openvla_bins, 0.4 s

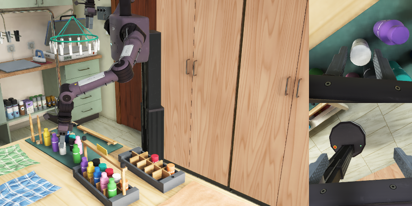R -435 -507 2156, -8 97 25, -39 -26 89, 110. L -471 205 1655, -17 94 31, -16 -34 93, 43. Base. Camera 827, 0 -94 -34

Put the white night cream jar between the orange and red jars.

128 128 128 128 128 128 255 128 128 128 128 128 128 72 128 128 128
